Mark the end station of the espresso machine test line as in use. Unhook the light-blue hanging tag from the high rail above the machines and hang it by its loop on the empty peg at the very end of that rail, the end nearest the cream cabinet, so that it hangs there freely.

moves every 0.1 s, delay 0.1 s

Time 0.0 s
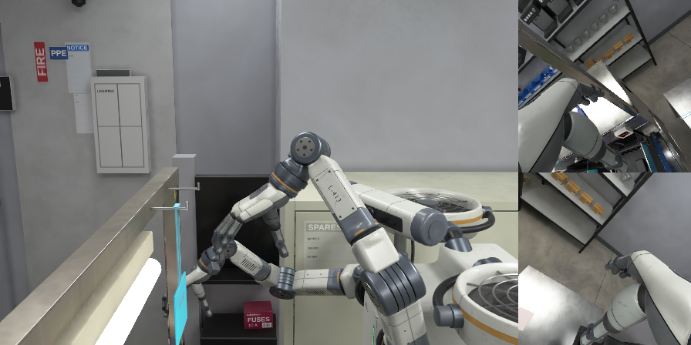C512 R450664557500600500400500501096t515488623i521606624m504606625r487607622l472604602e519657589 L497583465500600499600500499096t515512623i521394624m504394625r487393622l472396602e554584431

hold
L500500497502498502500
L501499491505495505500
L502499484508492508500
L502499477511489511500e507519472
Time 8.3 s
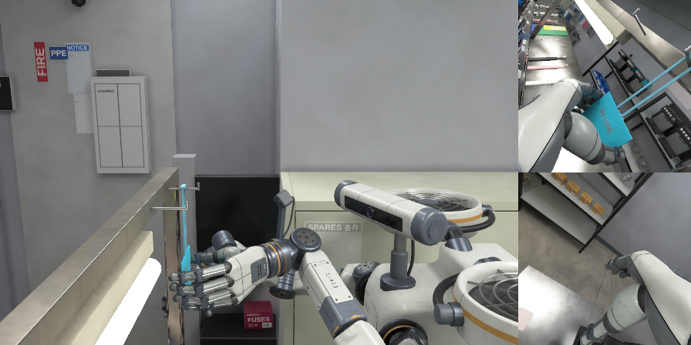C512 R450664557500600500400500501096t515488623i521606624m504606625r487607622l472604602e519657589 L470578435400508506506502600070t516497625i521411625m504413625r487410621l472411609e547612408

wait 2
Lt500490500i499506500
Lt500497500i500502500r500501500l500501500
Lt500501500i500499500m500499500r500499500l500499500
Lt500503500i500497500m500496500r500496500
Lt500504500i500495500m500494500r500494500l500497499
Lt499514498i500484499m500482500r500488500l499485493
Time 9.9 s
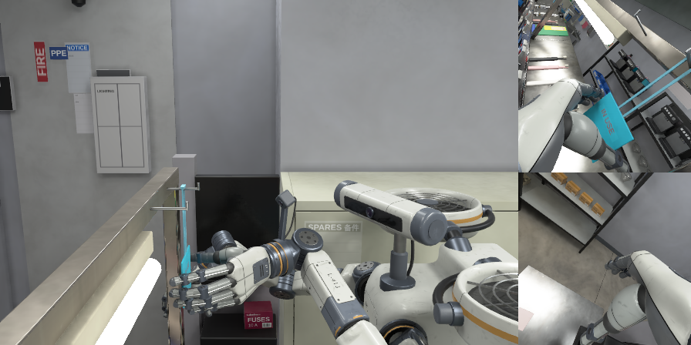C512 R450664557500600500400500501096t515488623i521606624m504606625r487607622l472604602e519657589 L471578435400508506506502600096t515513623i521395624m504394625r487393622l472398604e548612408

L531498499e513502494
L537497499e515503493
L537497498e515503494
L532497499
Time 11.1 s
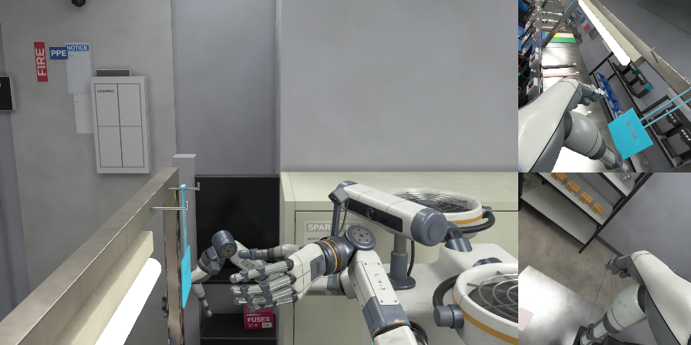C512 R450664557500600500400500501096t515488623i521606624m504606625r487607622l472604602e519657589 L493577433400508506506502600096t515513623i521395625m504394625r487393622l472397603e557614404

hold
hold
hold
hold
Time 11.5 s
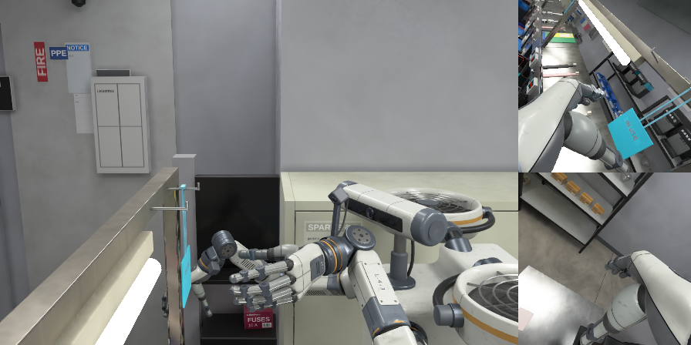C512 R450664557500600500400500501096t515488623i521606624m504606625r487607622l472604602e519657589 L493577433400508506506502600096t515513623i521395625m504394625r487393622l472397603e557614404

done
